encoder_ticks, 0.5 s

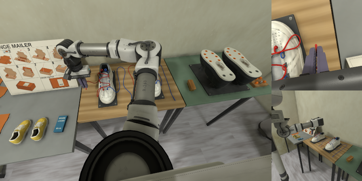R joints 24 97 -95 96 -76 87 -109, 702 211 102, -13 -1 -99, 1 100 -1, 4. Torso joints 616. Base. Head -9 54. Camera 243 -12 618, 59 -10 -80, -16 -99 0
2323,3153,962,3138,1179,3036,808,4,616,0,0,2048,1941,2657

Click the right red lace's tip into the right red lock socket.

2439,3293,960,3335,869,2907,1008,0,616,0,0,2048,1941,2657
